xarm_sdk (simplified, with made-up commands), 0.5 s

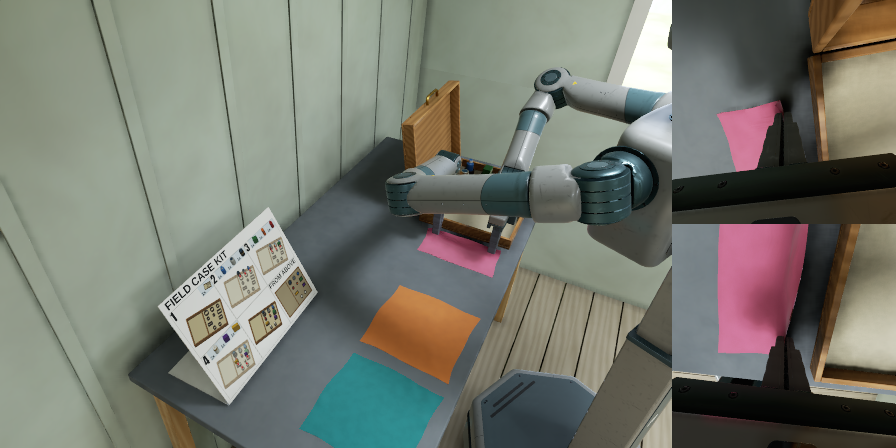R 411 11 25, 1 0 -100, 39 -92 0, 2. L 588 85 25, 0 0 -100, 38 -93 0, 2. Base. Camera -271 1130 1045, 64 -47 -61, -59 -81 0
right.set_servo_cartesian([410.6, 10.8, 25.0, -180.0, -0.4, 22.7])
right.set_gripper_position(14)
left.set_servo_cartesian([587.7, 84.7, 24.9, 180.0, 0.2, 22.3])
left.set_gripper_position(13)
base.move(0.0, 0.0, 0.0)

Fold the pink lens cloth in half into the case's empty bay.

right.set_servo_cartesian([412.6, 10.4, 31.2, -180.0, -0.5, 22.7])
right.set_gripper_position(23)
left.set_servo_cartesian([589.2, 84.4, 30.9, 179.9, 0.1, 22.5])
left.set_gripper_position(21)
base.move(-0.1, 0.1, 0.0)
